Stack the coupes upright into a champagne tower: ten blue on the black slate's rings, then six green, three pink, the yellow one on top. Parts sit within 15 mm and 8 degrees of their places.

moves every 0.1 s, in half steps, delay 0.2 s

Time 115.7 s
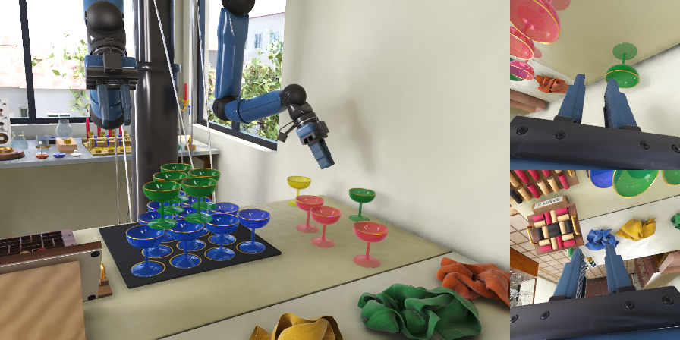C514 R436528441524584451590499543028e402533525 L559567534546581465549510587028e477534612

L570516523493464502500
L569516522493464502500
L560514521494470501500
L545512517496476499500
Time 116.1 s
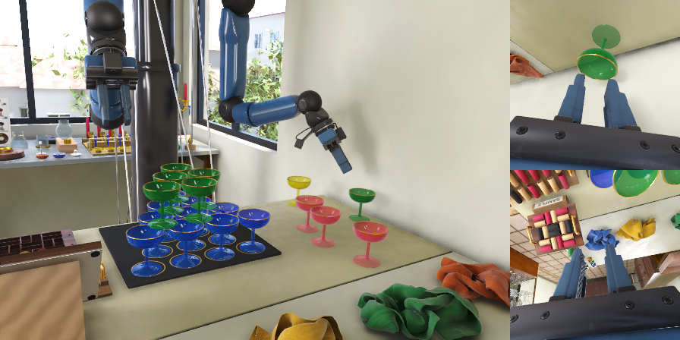C514 R436528441524584451590499543028e402533525 L575571539553581475523515596028e483535605

L530508510496484499500
L518504506497490500500
L508502503
hold
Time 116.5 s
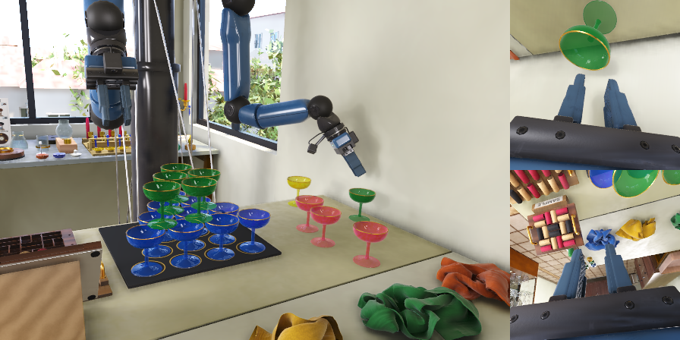C514 R436528441524584451590499543028e402533525 L585573542556580480507519598028e488535602

hold
L503512500
L506528499
L506542502
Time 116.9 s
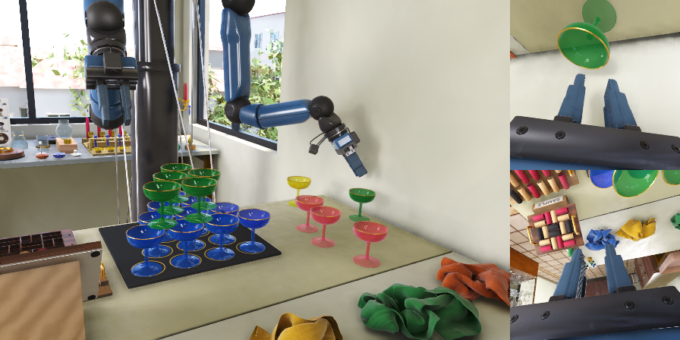C514 R436528441524584451590499543028e402533525 L585574542556580481506519598028e488534601

L504548501
L502542501
L500532500500500500472
L500518500
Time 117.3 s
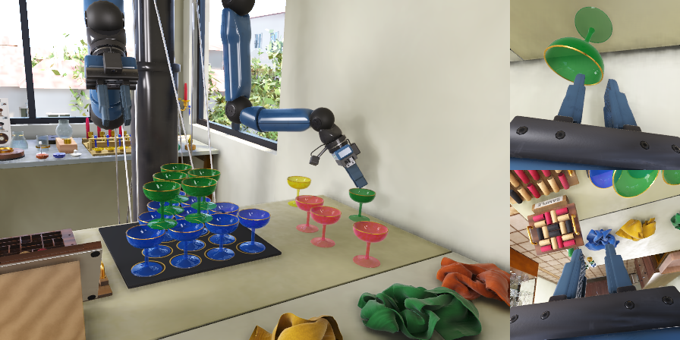C514 R436528441524584451590499543028e402533525 L586583542556581481506519598028e489534601

L500506500
hold
hold
hold
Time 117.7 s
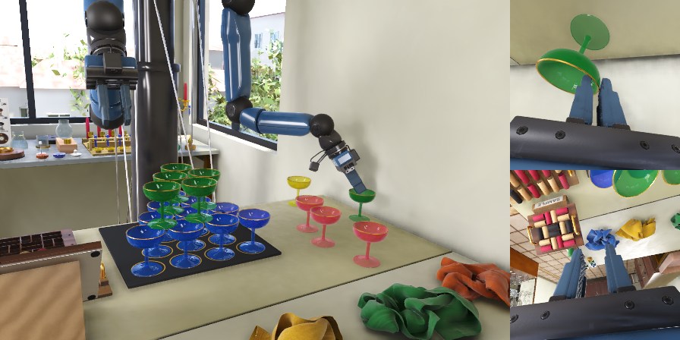C514 R436528441524584451590499543028e402533525 L587587542556580481506519598008e489534601

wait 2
L500490500
L498478499
L492458494498504499500
L483444487498508499500
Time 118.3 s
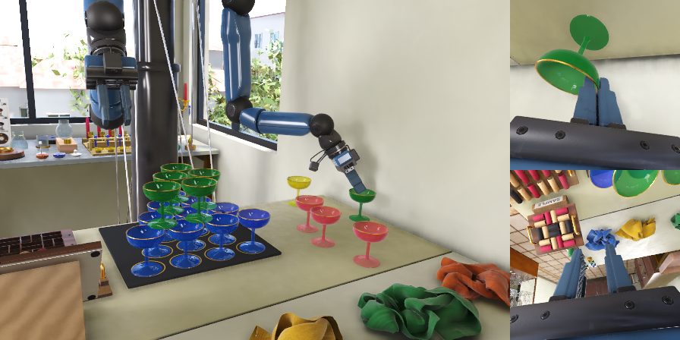C514 R436528441524584451590499543028e402533525 L586586542556581481506519598007e489534601

L466432472500516500500
L448428456500524500500
L437432444500530500500
L431440439500534500500
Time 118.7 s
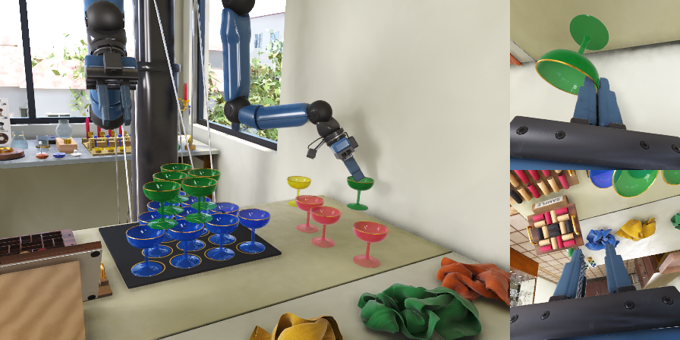C514 R436528441524584451590499543028e402533525 L582575539555580477513519597007e488535602

L427450437500534500500
L426458436498536499500
L423468433497538500500
L421476435499536502500
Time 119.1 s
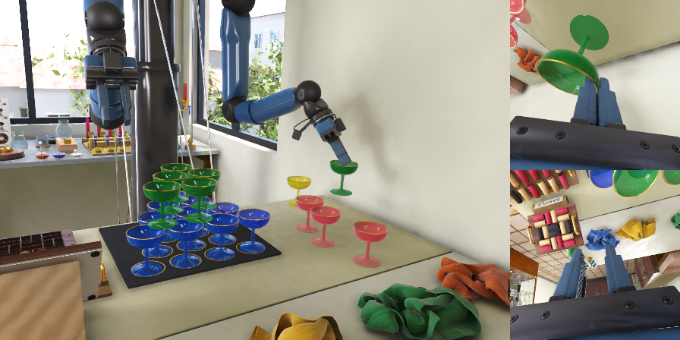C514 R436528441524584451590499543028e402533525 L567561526548581465536518592007e486535603

L421484435500536500500
L420492434500538500500
L420498434499538502500
L420502434499536502500
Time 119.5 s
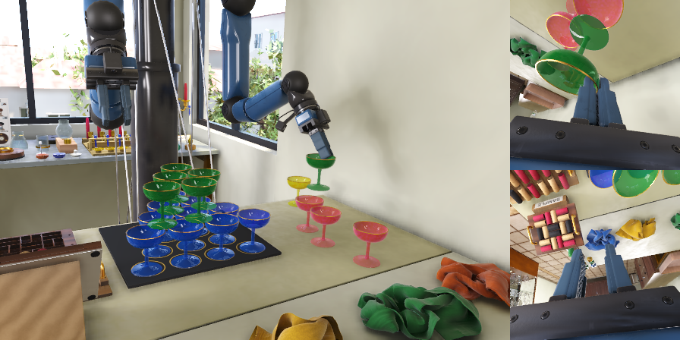C514 R436528441524584451590499543028e402533525 L550556512537580453559518578007e486535602

L420500434500536500500
L420498434500536500500
L420496434499536502500
L420496434499536502500
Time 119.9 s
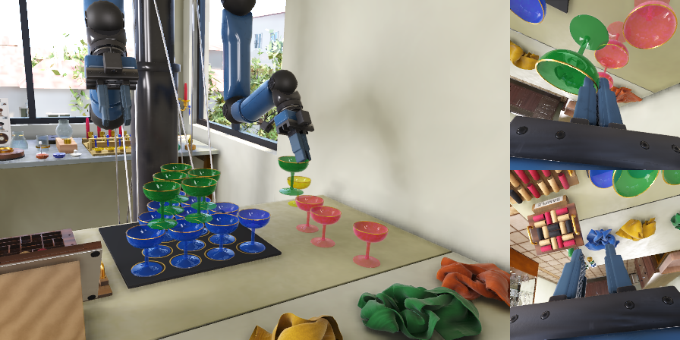C514 R436528441524584451590499543028e402533525 L533556497522581445579518559007e488534598

L420494437499538502500
L423492439499536502500
L434494447500530500500
L450496460500524500500
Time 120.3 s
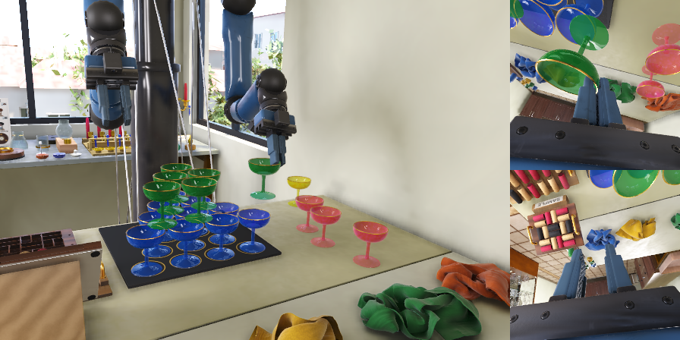C514 R436528441524584451590499543028e402533525 L515555483506581441592519535007e489533590

L467496475499516502500
L480496487499510502500
L492498494
hold
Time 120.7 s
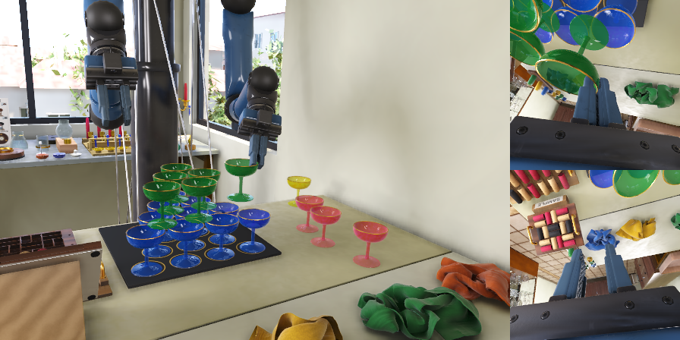C514 R436528440524584451590499543028e402533525 L503555473495581441597519517007e490532582

hold
L494508501
L490518500
L489528502
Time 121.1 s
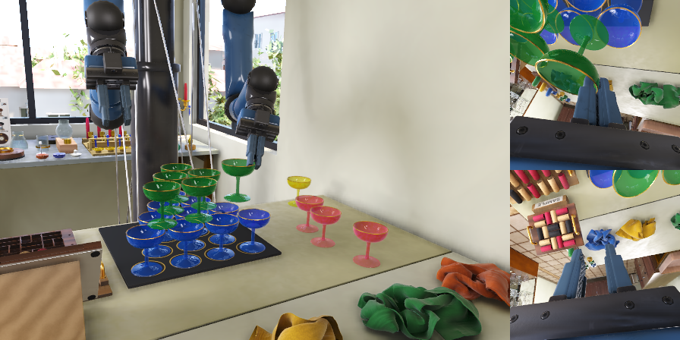C514 R436528441524584451590499543028e402533525 L502554472494580441597519515007e490532581

L490532503
L494530501
L499524502500500500522
L500512500
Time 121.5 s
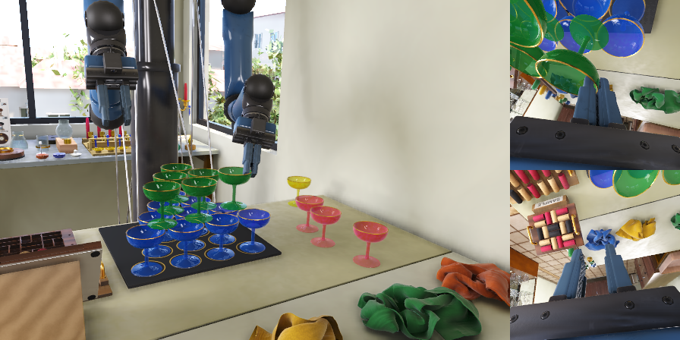C514 R436528441524584451590499543028e402533525 L500560472494580441597519515007e489532583

L500504500
hold
hold
hold
